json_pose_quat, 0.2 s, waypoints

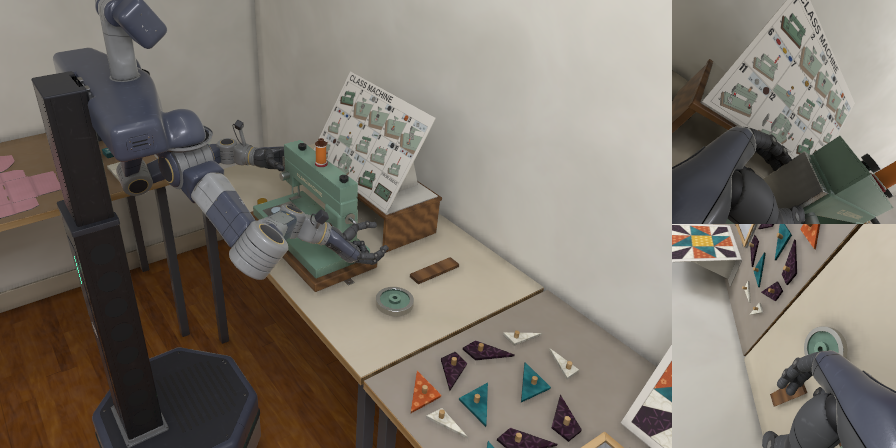R 501 -380 954, 100 1 -1, 0 -71 -71, 50, tips 15 14 124, 23 80 125, 7 80 126, -10 40 66, -21 39 59. L 493 68 962, 1 -100 0, -100 -1 2, 45, tips 14 -16 124, 24 -77 125, 7 -77 125, -10 -43 56, -22 -41 51. Base. Camera -302 -1429 1879, 45 70 -56, 84 -54 1
{"right": {"position": [0.501, -0.380, 0.954], "rotation": [0.272, -0.656, 0.270, -0.650], "gripper": 0.050, "thumb": [0.015, 0.014, 0.124], "index": [0.023, 0.080, 0.125], "middle": [0.007, 0.080, 0.126], "ring": [-0.010, 0.040, 0.066], "little": [-0.021, 0.039, 0.059]}, "left": {"position": [0.493, 0.068, 0.962], "rotation": [0.501, 0.509, -0.492, 0.497], "gripper": 0.045, "thumb": [0.014, -0.016, 0.124], "index": [0.024, -0.077, 0.125], "middle": [0.007, -0.077, 0.125], "ring": [-0.010, -0.043, 0.056], "little": [-0.022, -0.041, 0.051]}, "base": [0.000, 0.000, 0.000]}

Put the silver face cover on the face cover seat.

{"right": {"position": [0.500, -0.380, 0.955], "rotation": [0.271, -0.656, 0.269, -0.651], "gripper": 0.051}, "left": {"position": [0.491, 0.071, 0.963], "rotation": [0.503, 0.507, -0.494, 0.496], "gripper": 0.031, "thumb": [0.015, -0.026, 0.123], "index": [0.023, -0.071, 0.124], "middle": [0.006, -0.071, 0.124], "little": [-0.021, -0.041, 0.051]}}
